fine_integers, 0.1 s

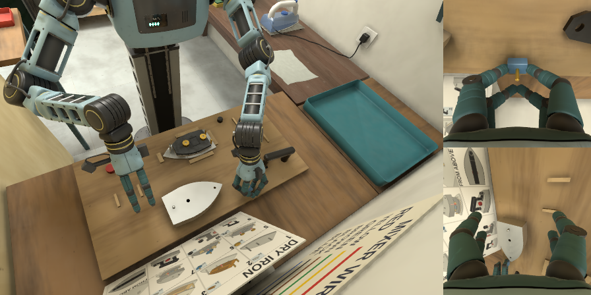R 534 -269 934, 43 -3 -90, -90 -2 -43, 112, tips 19 -64 131, 19 64 131, -19 64 131, -19 -64 131. L 657 42 844, 42 1 -91, -3 100 0, 24, tips 19 21 130, 19 -20 131, -19 -6 126, -19 6 126. Base. Camera 803 -249 1507, -42 36 -83, 49 86 13
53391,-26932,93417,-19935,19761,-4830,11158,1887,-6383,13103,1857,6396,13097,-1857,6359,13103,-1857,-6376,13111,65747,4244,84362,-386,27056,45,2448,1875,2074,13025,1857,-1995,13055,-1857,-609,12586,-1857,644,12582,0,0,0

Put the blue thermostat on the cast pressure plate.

53397,-26937,93410,-19940,19763,-4837,11138,1882,-6378,13107,1857,6387,13104,-1857,6351,13110,-1857,-6367,13119,65790,4244,85577,-391,27053,44,968,1874,787,12625,1857,-1,12255,-1857,-41,12364,-1857,75,12361,1,1,0
